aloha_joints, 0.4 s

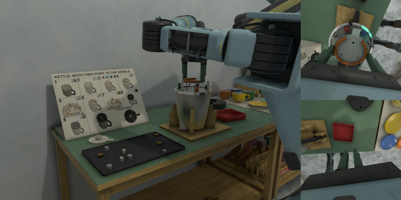R joints 130 69 -80 122 -73 106 -125, 393 -329 297, -1 0 -100, 1 -100 0, 16. L joints 124 13 -86 96 98 -95 -16, 454 0 243, -1 0 -100, -99 17 1, 99. Torso joints 403. Base. Camera -159 874 395, 69 -68 -23, -70 -71 0
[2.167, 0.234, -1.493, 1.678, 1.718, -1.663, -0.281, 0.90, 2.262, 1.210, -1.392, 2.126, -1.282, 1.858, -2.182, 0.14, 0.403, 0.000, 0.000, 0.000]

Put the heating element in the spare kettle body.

[2.158, 0.236, -1.498, 1.687, 1.709, -1.657, -0.275, 0.81, 2.262, 1.210, -1.392, 2.126, -1.282, 1.858, -2.182, 0.14, 0.403, 0.000, 0.000, 0.000]
